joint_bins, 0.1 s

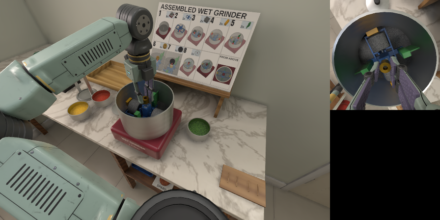R joints -85 106 70 110 67 102 -84, 606 189 993, 0 0 -100, 80 -60 0, 24. Torso joints 618. Base. Camera 234 19 1347, 67 17 -73, 24 -97 0

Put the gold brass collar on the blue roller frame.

128 126 130 130 130 126 128 1 128 128 128 128
